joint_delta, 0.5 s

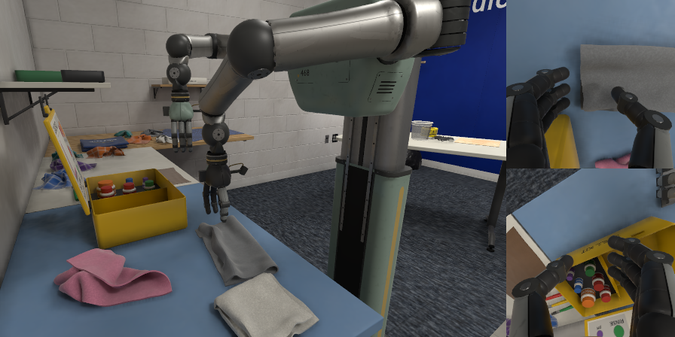R joints 116 74 -120 127 -82 3 71, 394 -368 216, 0 1 -100, 34 94 1, 45, tips 0 -32 145, 23 30 147, 0 30 147, -23 31 147. L joints 83 -17 -114 83 -70 -4 95, 366 -140 53, 0 4 -100, 9 99 4, 54, tips 0 37 145, 23 -35 147, 0 -35 147, -23 -36 146. Torso joints 771. Base. Camera 676 580 412, -49 -83 -28, -86 51 1

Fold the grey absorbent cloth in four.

R500500500500500500500501t500500500i500500500m500501500r500499500 L482497483477515493483501t500500500i500500500m500500500r500500500 B500500500
